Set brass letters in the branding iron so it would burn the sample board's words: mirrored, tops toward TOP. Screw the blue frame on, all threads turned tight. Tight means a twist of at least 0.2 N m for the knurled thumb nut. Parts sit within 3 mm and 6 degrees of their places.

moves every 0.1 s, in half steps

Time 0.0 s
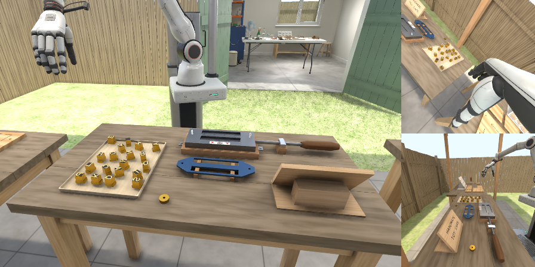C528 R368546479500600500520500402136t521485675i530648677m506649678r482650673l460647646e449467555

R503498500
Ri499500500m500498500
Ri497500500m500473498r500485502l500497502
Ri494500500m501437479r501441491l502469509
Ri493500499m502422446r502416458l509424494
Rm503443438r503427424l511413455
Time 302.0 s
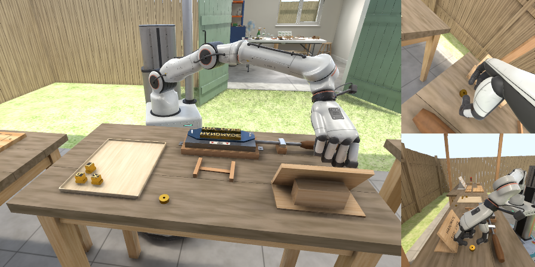C528 R599605391500600498506498400022t523537655i524598657m508562605r486557593l470556585e512539492

hold
hold
hold
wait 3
R494508502
R491520502497498500500
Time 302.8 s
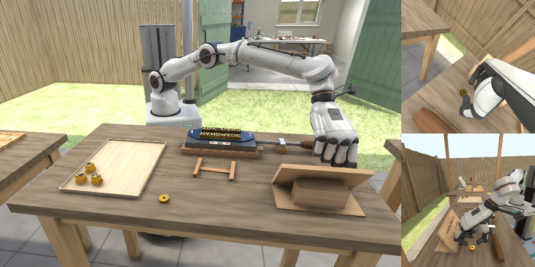C528 R598607391500600498506498400022t523537655i524598657m508562605r486557593l470556585e512539492

R493526501
R496524501
R498524501
R497520503
R497508503
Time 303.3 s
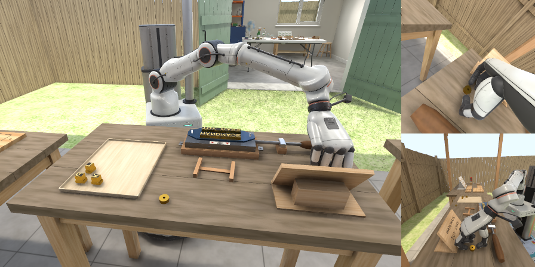C528 R598613391500600497507497400022t523537655i524597657m508562605r486557593l470556585e511538493

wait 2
Rt501502500i501497500
Rt501504500i501495500
Ri501495500
Rt500503500i500495500
Rt500502500i500495500
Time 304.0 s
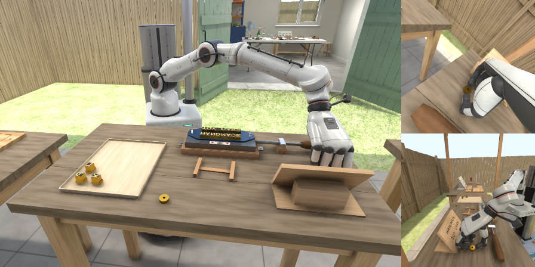C528 R598613391500600497507497400016t524540654i525593657m508562605r486557593l470556585e511537493

Rt500502500i500495500
Rt500502500i500495500
Rt500503500i500495500
Rt500503500i501495500
R498500501t500499500i500499500
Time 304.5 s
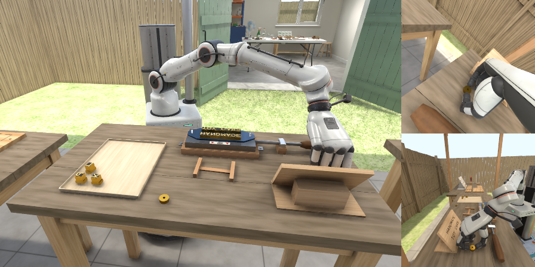C528 R598613391500600497507497400010t524543655i525588657m509561605r486557593l470556585e511537493

Rt500501499i500498499m500500499r500501499l500500499
Rt501504498i501496498m500500496r500500496l500500496
Rm500500495l501500496
R498494501t501506498i501495498m500500495r500500496l501501496
R498488501m500500495r500500496l501501496
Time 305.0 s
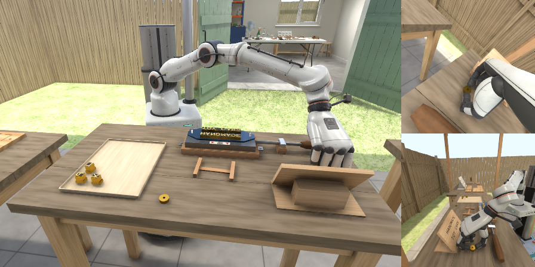C528 R598613391500600497506497400009t525543654i526587656m509561600r486557589l470556581e511538493

R498482501t500505499m500500496r500500496
R497476503i500495498m500500496r500501496l500501497
R497470503m501500496r499501496l500501497
R497464503m501500496r499501496l500501497
R493446504t501505498m500500496r499501496l500501497
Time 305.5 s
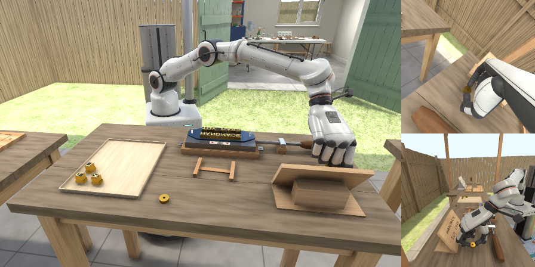C528 R598607391500600497507497400009t524544654i525586656m509562593r486557583l470558576e511536493

R485430510
R468426521500496500500m500501497r500502498l500501498
R450440534500494500500
R434458542500492500500m500502498r500502499
R423474549501490502500
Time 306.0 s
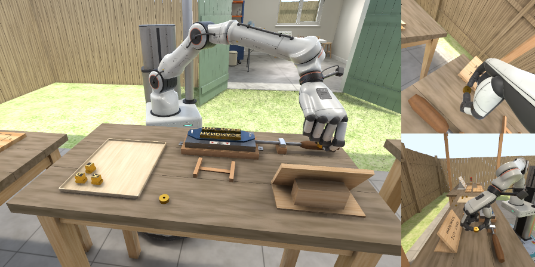C528 R588592398501600496511496401010t525544654i525586656m509563589r486559580l469559573e501518500

R419490552503490500500r499502499
R416496555503490500500
R416500555501488502500
R414500556501488502500
R416500555501490502500
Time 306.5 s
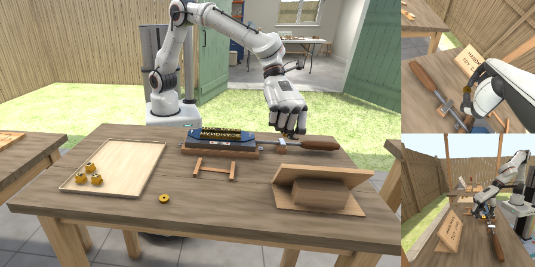C528 R566591412501600496521496402010t525544654i525586656m509564589r485561579l469559573e481499515

R419500552501490502500
R425502550504490502500
R429502546504492502500
R438506539501494502500
R449510532501494502500
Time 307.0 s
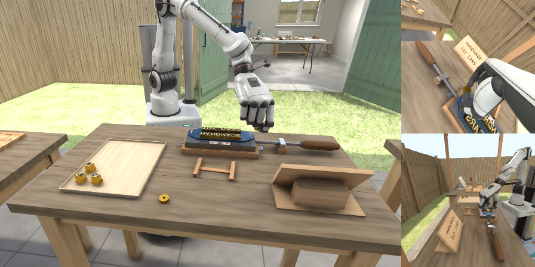C528 R548591424502600496529496404010t525544654i525586656m509564589r485561579l469559573e465491528

R467514520
R487516506
R498512501
hold
hold
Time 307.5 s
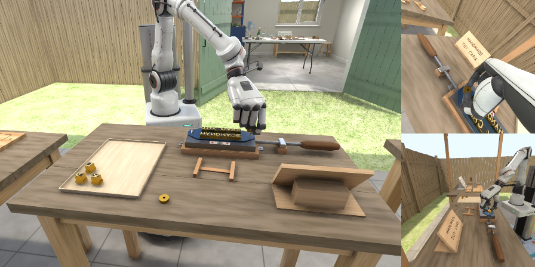C528 R543595427501600497531497405010t525544654i525586656m509564589r485561579l469559573e463491530

hold
hold
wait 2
R499502498
R497506497
R497506497
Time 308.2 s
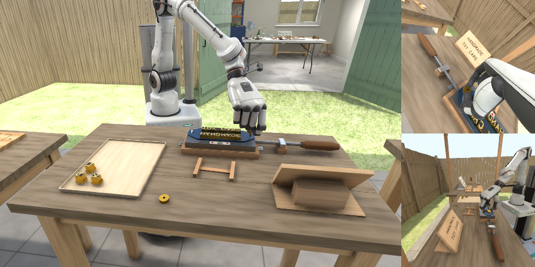C528 R543596427501600497531497405010t525544654i525586656m509564589r485561579l469559573e463491529

R497504500
R498504501
R497506503
R498504501
R498504501
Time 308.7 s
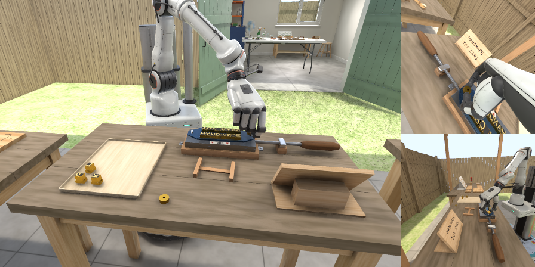C528 R543598426501600497531497405010t525544654i525586656m509564589r485561579l469559573e464491529

hold
hold
hold
R498498501500502500500t501508497i501493498m500500501
R498500504500510500500t501509497
